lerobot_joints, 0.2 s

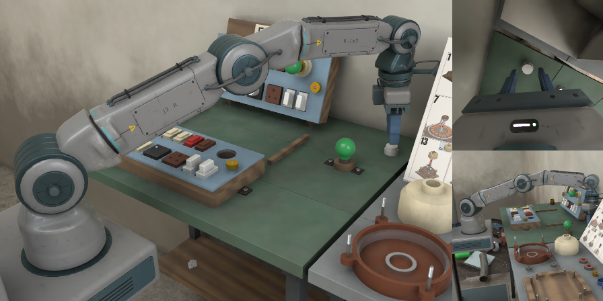R joints 28 63 -4 32 1 81 30, 690 -353 49, 3 -6 -100, -86 -50 0, 44. Torso joints 398. Camera -324 -735 565, 67 58 -47, 64 -77 -4
{"j1.pos": 27.5, "j2.pos": 63.4, "j3.pos": -4.0, "j4.pos": 31.9, "j5.pos": 1.5, "j6.pos": 81.4, "j7.pos": 30.3, "grip.pos": 40, "t1.pos": 398.4}

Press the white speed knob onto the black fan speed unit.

{"j1.pos": 27.6, "j2.pos": 63.3, "j3.pos": -4.0, "j4.pos": 31.9, "j5.pos": 1.5, "j6.pos": 81.3, "j7.pos": 30.3, "grip.pos": 40, "t1.pos": 398.4}
